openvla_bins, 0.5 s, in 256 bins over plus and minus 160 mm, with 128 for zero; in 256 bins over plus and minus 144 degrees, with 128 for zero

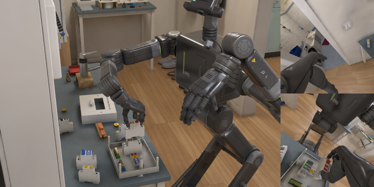R -23 123 1556, 0 89 45, 96 -12 25, 26, tips 15 18 124, 15 73 125, 6 45 62, -10 42 56, -22 42 51. L 175 56 1101, 0 89 46, 86 -23 46, 96, tips 15 12 123, 21 -106 124, 4 -106 125, -13 -107 122, -28 -104 102. Base. Camera 991, 1 -89 -45

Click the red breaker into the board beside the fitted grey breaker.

127 173 154 128 128 128 27 128 128 128 128 128 128 128 128 128 128 128 128 128 128 128 128 128 128 128 128 128 255 128 128 128 128 128 128 128 128 128 128 128 128 128 128 128 128 128 128
